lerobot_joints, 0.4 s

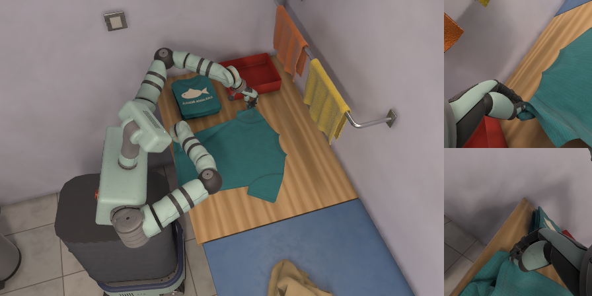R joints 118 1 -80 94 -119 55 -164, 271 278 838, 0 0 -100, -7 100 0, 0, tips 16 38 102, 20 49 105, 6 44 104. L joints 108 96 -91 101 100 -59 50, 603 391 907, 0 0 -100, -100 0 0, 0, tips 18 -44 101, 18 -51 107, 4 -35 99. Torso joints 120. Base. Camera 381 -787 2265, 4 57 -82, 100 -8 0
{"right_j1.pos": 118.3, "right_j2.pos": 1.2, "right_j3.pos": -80.2, "right_j4.pos": 94.0, "right_j5.pos": -119.1, "right_j6.pos": 55.5, "right_j7.pos": -163.8, "right_grip.pos": 0, "right_thumb_x.pos": 16.3, "right_thumb_y.pos": 37.8, "right_thumb_z.pos": 102.2, "right_index_x.pos": 19.5, "right_index_y.pos": 48.6, "right_index_z.pos": 105.2, "right_middle_x.pos": 6.4, "right_middle_y.pos": 43.9, "right_middle_z.pos": 103.7, "left_j1.pos": 107.8, "left_j2.pos": 96.3, "left_j3.pos": -91.0, "left_j4.pos": 101.2, "left_j5.pos": 100.2, "left_j6.pos": -58.6, "left_j7.pos": 50.4, "left_grip.pos": 0, "left_thumb_x.pos": 17.9, "left_thumb_y.pos": -43.8, "left_thumb_z.pos": 101.3, "left_index_x.pos": 17.9, "left_index_y.pos": -51.2, "left_index_z.pos": 106.7, "left_middle_x.pos": 4.4, "left_middle_y.pos": -34.8, "left_middle_z.pos": 99.5, "t1.pos": 120.1, "forward.pos": 0.0, "left.pos": 0.0, "turn_left.pos": 0.0}

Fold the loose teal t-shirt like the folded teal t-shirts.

{"right_j1.pos": 119.2, "right_j2.pos": 1.2, "right_j3.pos": -81.0, "right_j4.pos": 93.6, "right_j5.pos": -117.9, "right_j6.pos": 54.0, "right_j7.pos": -163.2, "right_grip.pos": 12, "right_thumb_x.pos": 12.6, "right_thumb_y.pos": 26.7, "right_thumb_z.pos": 104.4, "right_index_x.pos": 17.7, "right_index_y.pos": 51.0, "right_index_z.pos": 105.4, "right_middle_x.pos": 2.9, "right_middle_y.pos": 50.9, "right_middle_z.pos": 105.7, "left_j1.pos": 107.6, "left_j2.pos": 96.1, "left_j3.pos": -91.1, "left_j4.pos": 101.1, "left_j5.pos": 100.1, "left_j6.pos": -58.4, "left_j7.pos": 50.4, "left_grip.pos": 0, "left_thumb_x.pos": 19.4, "left_thumb_y.pos": -73.2, "left_thumb_z.pos": 78.3, "left_index_x.pos": 15.1, "left_index_y.pos": -18.9, "left_index_z.pos": 88.8, "left_middle_x.pos": 4.2, "left_middle_y.pos": -32.7, "left_middle_z.pos": 98.0, "t1.pos": 121.1, "forward.pos": 0.0, "left.pos": 0.1, "turn_left.pos": 0.0}
